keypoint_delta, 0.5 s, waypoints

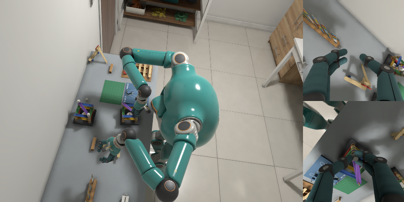R 93 1299 811, -8 100 1, -73 -5 -68, 3, tips 0 -10 144, 12 10 146, -12 11 146. L -93 1209 489, -55 83 -8, -49 -24 84, 29, tips 0 24 145, 12 -23 146, -12 -23 146. Base. Camera 1421, 11 81 57, 99 -14 0

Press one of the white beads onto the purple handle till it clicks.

R498496499497500499503500505t500531480i500474486m500473486 L500501499497498504502500496t500500500i500500500m500500500 B500500500
